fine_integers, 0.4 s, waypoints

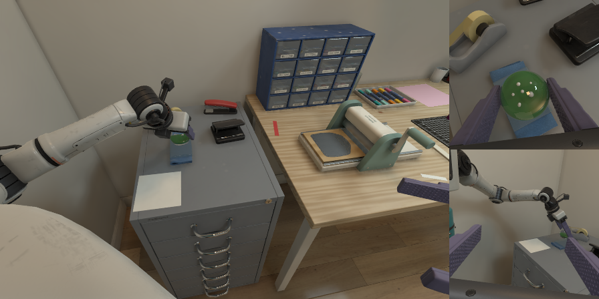R 396 -78 277, -21 98 -7, 98 21 -6, 128. L 532 496 79, 55 25 -80, 43 -90 0, 69. Camera 139 48 533, 61 42 -67, 57 -82 0
39614,-7766,27725,-11327,-13169,-9775,12800,53224,49635,7854,-27886,-6246,-9343,6898

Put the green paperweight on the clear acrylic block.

39578,-7802,27739,-11313,-13168,-9779,12800,53763,51071,6788,-27464,-7033,-9331,5927
